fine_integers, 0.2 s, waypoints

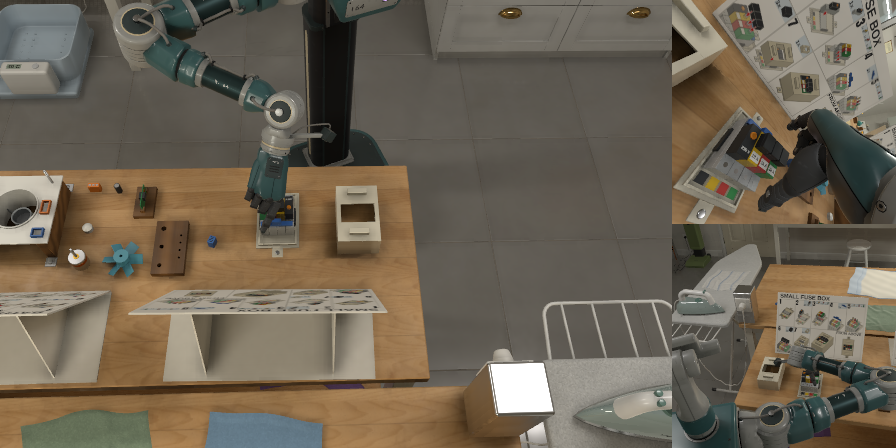R 439 -377 83, -11 -32 -94, 94 -35 1, 72, tips 15 -13 123, 15 105 124, 7 43 74, -10 40 66, -21 39 60. Base. Camera 1096 -512 1172, -44 21 -87, 38 92 2
43858,-37749,8259,23980,16538,-4126,7186,1534,-1252,12293,1508,10536,12372,653,4330,7391,-992,4026,6632,-2148,3860,5966,0,0,0

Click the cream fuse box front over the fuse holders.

45394,-34055,12259,21546,19892,-2998,7183,1522,-1257,12292,1509,10547,12419,652,4400,7338,-995,4030,6632,-2123,3856,5973,-26,-20,-4
